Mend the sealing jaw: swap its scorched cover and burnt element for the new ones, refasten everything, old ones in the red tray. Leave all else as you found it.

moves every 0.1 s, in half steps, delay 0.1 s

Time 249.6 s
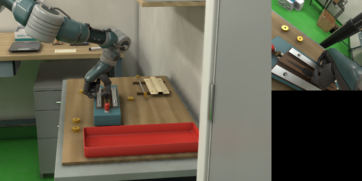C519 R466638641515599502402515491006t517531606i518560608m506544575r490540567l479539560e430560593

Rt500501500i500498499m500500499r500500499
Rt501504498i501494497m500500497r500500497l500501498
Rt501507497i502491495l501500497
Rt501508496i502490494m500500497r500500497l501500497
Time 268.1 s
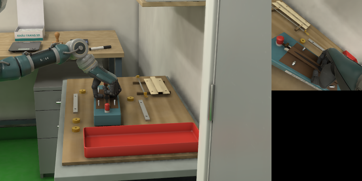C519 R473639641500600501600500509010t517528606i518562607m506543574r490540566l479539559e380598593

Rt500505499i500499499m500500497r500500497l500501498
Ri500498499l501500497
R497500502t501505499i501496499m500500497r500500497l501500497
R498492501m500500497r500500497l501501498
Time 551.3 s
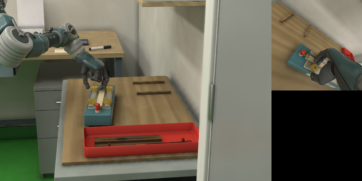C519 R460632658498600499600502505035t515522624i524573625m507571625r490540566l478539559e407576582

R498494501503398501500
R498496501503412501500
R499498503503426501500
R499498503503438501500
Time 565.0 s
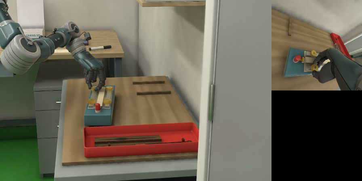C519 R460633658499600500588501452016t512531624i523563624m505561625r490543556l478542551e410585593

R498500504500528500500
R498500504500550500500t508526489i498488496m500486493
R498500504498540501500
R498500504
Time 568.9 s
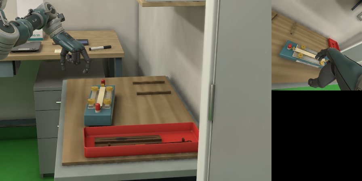C519 R444612647499600500596501473070t515505624i524589625m506589625r490540566l478539560e400567573

done
